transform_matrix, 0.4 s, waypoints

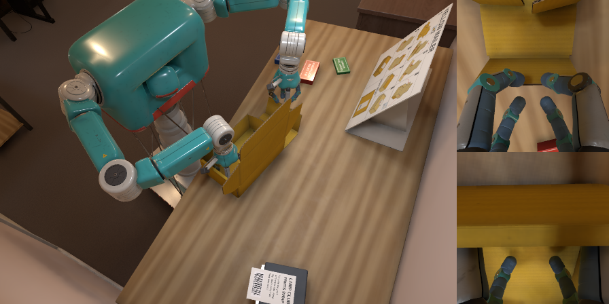R 460 -83 22, 0 4 -100, -68 73 3, 64, tips 0 -39 123, 38 0 123, 0 38 124, -38 0 123. L 470 205 100, 0 -15 -99, -72 -68 10, 30, tips 0 21 123, 22 0 123, 0 -22 123, -22 0 123. Base. Camera 890 -416 939, -43 34 -83, 75 66 -12
right matrix: -0.729 -0.684 0.002 0.460 -0.683 0.729 0.039 -0.083 -0.028 0.027 -0.999 0.022; gripper: 0.064; thumb: 0.000 -0.039 0.123; index: 0.038 0.000 0.123; middle: 0.000 0.038 0.124; ring: -0.038 0.000 0.123
left matrix: 0.689 -0.725 0.003 0.470 -0.716 -0.682 -0.150 0.205 0.111 0.102 -0.989 0.100; gripper: 0.030; thumb: 0.000 0.021 0.123; index: 0.022 0.000 0.123; middle: 0.000 -0.022 0.123; ring: -0.022 0.000 0.123
base: 0.000 0.000 0.000

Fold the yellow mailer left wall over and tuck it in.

right matrix: -0.731 -0.683 0.005 0.461 -0.682 0.730 0.040 -0.084 -0.031 0.026 -0.999 0.002; index: 0.039 0.000 0.123; middle: 0.000 0.038 0.123
left matrix: 0.689 -0.725 0.003 0.470 -0.716 -0.682 -0.151 0.205 0.111 0.102 -0.989 0.100; gripper: 0.029; thumb: 0.000 0.022 0.123; index: 0.021 0.000 0.123; ring: -0.021 0.000 0.124
